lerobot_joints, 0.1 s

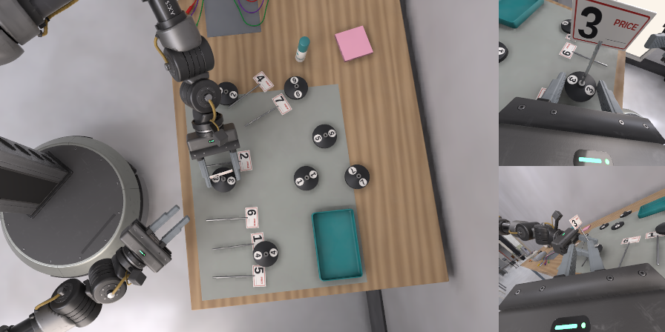R joints 47 -4 -81 74 1 8 -114, 481 292 101, 16 98 7, 93 -13 -34, 22. L joints 73 84 -110 111 -2 3 -109, 494 420 41, 66 -49 -57, -60 -80 0, 59. Torso joints 738. Camera 623 359 1037, -10 12 -99, 78 63 0
{"right_j1.pos": 46.8, "right_j2.pos": -3.7, "right_j3.pos": -81.2, "right_j4.pos": 74.3, "right_j5.pos": 0.6, "right_j6.pos": 8.2, "right_j7.pos": -114.1, "right_grip.pos": 20, "left_j1.pos": 72.5, "left_j2.pos": 84.2, "left_j3.pos": -109.9, "left_j4.pos": 111.5, "left_j5.pos": -2.5, "left_j6.pos": 2.5, "left_j7.pos": -109.4, "left_grip.pos": 54, "t1.pos": 737.7}

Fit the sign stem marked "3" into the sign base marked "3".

{"right_j1.pos": 46.6, "right_j2.pos": -3.6, "right_j3.pos": -77.8, "right_j4.pos": 71.9, "right_j5.pos": -2.5, "right_j6.pos": 14.0, "right_j7.pos": -106.0, "right_grip.pos": 20, "left_j1.pos": 71.8, "left_j2.pos": 84.4, "left_j3.pos": -108.3, "left_j4.pos": 106.1, "left_j5.pos": -1.1, "left_j6.pos": 1.3, "left_j7.pos": -104.9, "left_grip.pos": 45, "t1.pos": 737.8}
